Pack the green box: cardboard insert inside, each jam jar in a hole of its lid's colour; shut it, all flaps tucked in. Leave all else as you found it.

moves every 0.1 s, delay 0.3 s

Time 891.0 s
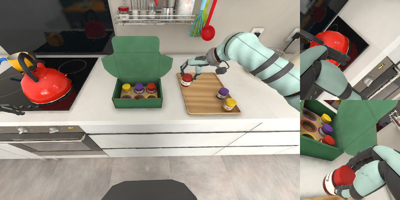C549 R541580353491599508421488560036t513515605i518564605m503564605e612559286 L386583294500600500502500400081t513510603i518411604m503411605e368564204 E498542

R448499491
R448499490i499489498
R450499490
R456499492
R463499493
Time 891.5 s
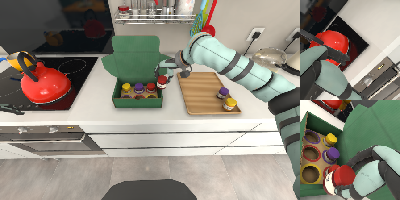C549 R512580349491599507421488560036t513515605i518564605m504564605e596560298 L386583294500600500502500400081t513510603i518411604m503411605e368564204 E498542

R474499495
R484498496
R493498497
hold
R501498499
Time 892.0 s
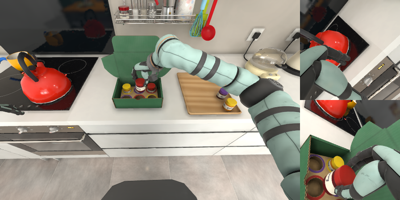C549 R489581345491599508421488560036t513515604i518564605m504564605e580559305 L386583294500600500502500400081t513510603i518411604m503411605e368564204 E498542

hold
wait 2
R502498499
hold
R502498499
hold
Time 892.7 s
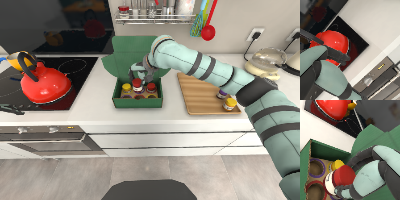C549 R487581345491599508421488560036t513515604i518564605m504564605e578559306 L386583294500600500502500400081t513510603i518411604m503411605e368564204 E498542

hold
R501511499
R501525499
R501531499
R501529498
R501523498
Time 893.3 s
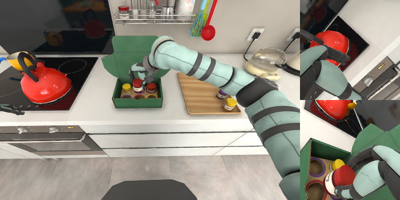C549 R487583345491599508421488560036t513515604i518564605m504564605e578560306 L386583294500600500502500400081t513510603i518411604m503411605e368564204 E498542

R501517499
R501514499
R501512499t501513498i499492499m500496499
R501507499t500504500i500497500m500499500
Rt500499500i500501500m500501500
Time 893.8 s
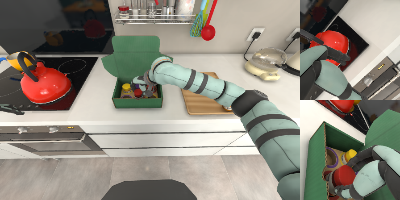C549 R487598345491599508421488560036t513515604i518564605m504564605e579569303 L386583294500600500502500400081t513510603i518411604m503411605e368564204 E498542

Rt500499500i500501500m500501500
Rt500498500i500502500m500502500
Rt500498500i500502500m500502500
Rt500494500i500505500m500505500
Rt500496500i500504500m500504500
Ri500502500
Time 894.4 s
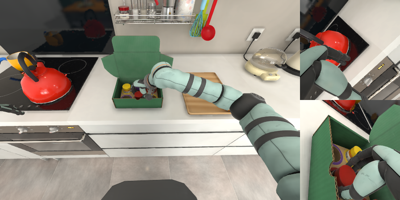C549 R487601345491599508421488560041t513513605i518566606m503566605e579572303 L386583294500600500502500400081t513510603i518411604m503411605e368564204 E498542

hold
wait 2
R501480499t500497500i500503500m500503500
R503462499
R515461499
R528470501
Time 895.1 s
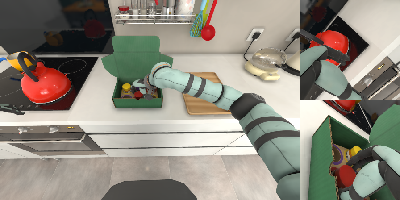C549 R487601345491599508421488560049t512509605i518570606m503570605e579572303 L386583294500600500502500400081t513510603i518411604m503411605e368564204 E498542

R542483502e531495490
R552494503
R555500504
R555501504
R555501503
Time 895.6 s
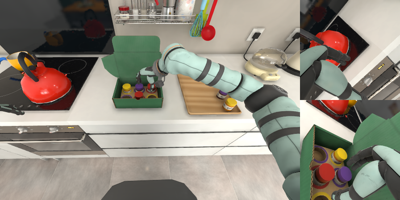C549 R498586346490599508421488560054t512506605i518573606m503573605e588563302 L386583294500600500502500400081t513510603i518411604m503411605e369564204 E498542

R555501503
R555500503
R555500503
R555501503
R555501503
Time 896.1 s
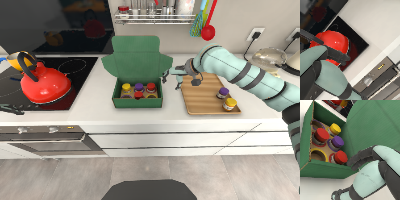C549 R528587348490599508421487560054t512506605i518573606m503573605e608563289 L386583294500600500502500400081t513510603i518411604m503411605e368564204 E498542

R554500503
R554500503
R554501504
R554501504
R554500503
